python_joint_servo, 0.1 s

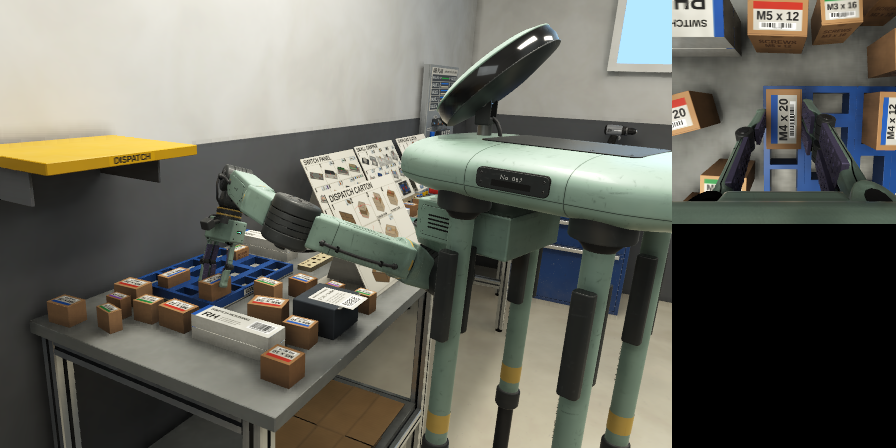R joints -73 111 88 94 85 103 -128, 682 286 73, -10 32 -94, 95 30 0, 41. Torso joints 592. Base. Camera -405 926 553, 70 -67 -26, -68 -73 4
arm.servo_j([-1.265, 1.933, 1.539, 1.640, 1.481, 1.794, -2.226])
arm.gripper.move(0.041)
torso.move(0.592)
base.move(0.000, 0.000, 0.000)

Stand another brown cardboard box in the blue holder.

arm.servo_j([-1.267, 1.919, 1.553, 1.654, 1.494, 1.778, -2.237])
arm.gripper.move(0.033)
